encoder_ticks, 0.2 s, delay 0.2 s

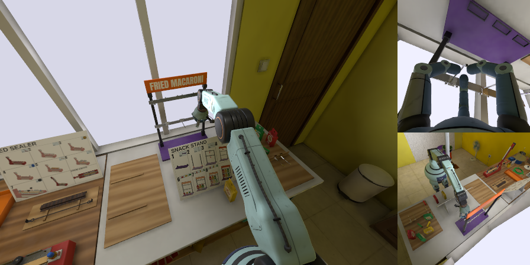R joints 8 60 44 6 51 -98, 770 -88 992, 36 2 -93, 3 100 4, 14, tips 0 -15 132, 13 7 132, -13 7 133. Torso joints 318. Base. Camera 48 180 1578, 70 -26 -66, -35 -94 0
2137,2726,2548,2116,2634,931,14,0,-15,132,13,7,132,-13,7,133,318,0,0,2048

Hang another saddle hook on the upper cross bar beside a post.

2151,2602,2752,2083,2564,931,14,0,-15,132,12,7,132,-13,8,133,318,0,0,2048
